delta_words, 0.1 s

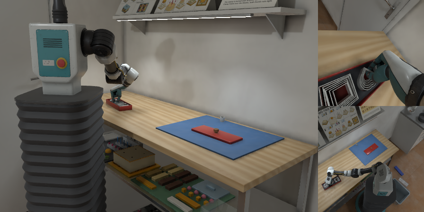R -288 469 1953, -7 100 0, -94 -6 35, 0, tips 16 36 124, 17 53 126, 6 45 63, -10 43 56, -22 42 51. Base. Camera 500, 0 25 97, 100 -1 0

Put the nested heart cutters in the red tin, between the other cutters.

R down 1 open 3t500496500i500505500m500499500r500500500l501499501 B500500500
